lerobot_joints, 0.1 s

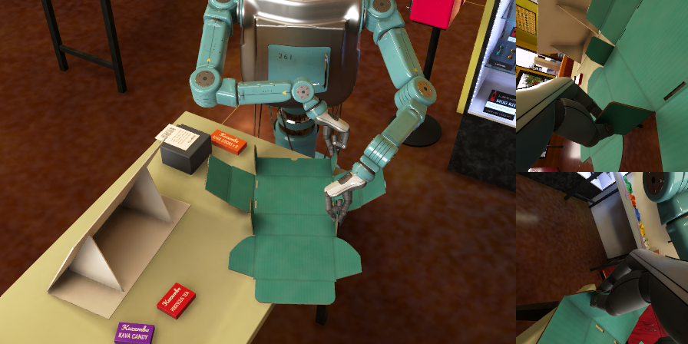R joints 83 9 -89 106 45 -58 11, 432 126 54, 34 1 -94, 6 100 4, 0, tips 15 41 124, 17 52 126, 7 44 66. L joints 74 25 -56 63 79 -52 -60, 695 131 54, 41 1 -91, -24 97 -10, 0, tips 14 -40 123, 17 -51 125, 6 -44 65. Torso joints 232. Base. Camera 1859 26 1385, -70 -7 -71, -9 100 -1
{"right_j1.pos": 82.6, "right_j2.pos": 9.5, "right_j3.pos": -89.1, "right_j4.pos": 106.4, "right_j5.pos": 45.2, "right_j6.pos": -57.9, "right_j7.pos": 10.7, "right_grip.pos": 0, "right_thumb_x.pos": 14.6, "right_thumb_y.pos": 40.9, "right_thumb_z.pos": 124.2, "right_index_x.pos": 16.7, "right_index_y.pos": 51.7, "right_index_z.pos": 125.7, "right_middle_x.pos": 6.5, "right_middle_y.pos": 43.8, "right_middle_z.pos": 66.0, "left_j1.pos": 73.8, "left_j2.pos": 25.0, "left_j3.pos": -56.2, "left_j4.pos": 63.2, "left_j5.pos": 78.6, "left_j6.pos": -52.2, "left_j7.pos": -59.8, "left_grip.pos": 0, "left_thumb_x.pos": 14.5, "left_thumb_y.pos": -39.7, "left_thumb_z.pos": 123.3, "left_index_x.pos": 17.3, "left_index_y.pos": -50.7, "left_index_z.pos": 124.9, "left_middle_x.pos": 6.2, "left_middle_y.pos": -43.6, "left_middle_z.pos": 65.1, "t1.pos": 231.6, "forward.pos": 0.0, "left.pos": 0.0, "turn_left.pos": 0.0}

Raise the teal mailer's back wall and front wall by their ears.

{"right_j1.pos": 83.0, "right_j2.pos": 9.6, "right_j3.pos": -88.8, "right_j4.pos": 106.2, "right_j5.pos": 46.1, "right_j6.pos": -57.8, "right_j7.pos": 10.2, "right_grip.pos": 0, "right_thumb_x.pos": 19.3, "right_thumb_y.pos": 73.9, "right_thumb_z.pos": 107.5, "right_index_x.pos": 23.5, "right_index_y.pos": 18.0, "right_index_z.pos": 106.8, "right_middle_x.pos": 6.5, "right_middle_y.pos": 43.8, "right_middle_z.pos": 63.3, "left_j1.pos": 74.8, "left_j2.pos": 25.9, "left_j3.pos": -57.8, "left_j4.pos": 64.0, "left_j5.pos": 80.5, "left_j6.pos": -53.2, "left_j7.pos": -58.9, "left_grip.pos": 0, "left_thumb_x.pos": 19.1, "left_thumb_y.pos": -67.4, "left_thumb_z.pos": 109.4, "left_index_x.pos": 22.7, "left_index_y.pos": -22.0, "left_index_z.pos": 108.3, "left_middle_x.pos": 6.2, "left_middle_y.pos": -43.5, "left_middle_z.pos": 63.8, "t1.pos": 232.0, "forward.pos": -0.1, "left.pos": -0.1, "turn_left.pos": 0.0}
